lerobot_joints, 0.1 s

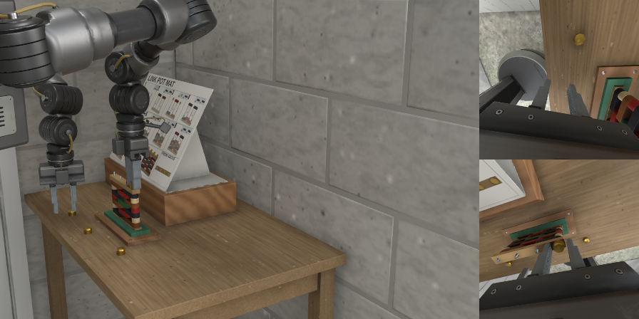R joints 100 14 -123 109 -59 0 31, 463 -125 145, 0 0 -100, -47 -88 0, 30. L joints 85 7 -119 105 -62 -13 57, 413 78 54, 0 0 -100, 77 -64 0, 34. Torso joints 776. Camera -582 -1118 589, 81 53 -26, 54 -84 -1
{"right_j1.pos": 100.4, "right_j2.pos": 13.5, "right_j3.pos": -122.5, "right_j4.pos": 109.1, "right_j5.pos": -58.6, "right_j6.pos": 0.4, "right_j7.pos": 30.6, "right_grip.pos": 27, "left_j1.pos": 84.7, "left_j2.pos": 7.0, "left_j3.pos": -119.3, "left_j4.pos": 105.4, "left_j5.pos": -62.4, "left_j6.pos": -12.9, "left_j7.pos": 56.9, "left_grip.pos": 31, "t1.pos": 775.8}

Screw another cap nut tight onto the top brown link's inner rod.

{"right_j1.pos": 102.4, "right_j2.pos": 12.6, "right_j3.pos": -125.1, "right_j4.pos": 109.5, "right_j5.pos": -55.9, "right_j6.pos": 1.3, "right_j7.pos": -0.8, "right_grip.pos": 27, "left_j1.pos": 84.8, "left_j2.pos": 7.0, "left_j3.pos": -119.3, "left_j4.pos": 105.5, "left_j5.pos": -62.5, "left_j6.pos": -12.8, "left_j7.pos": 57.0, "left_grip.pos": 31, "t1.pos": 774.8}
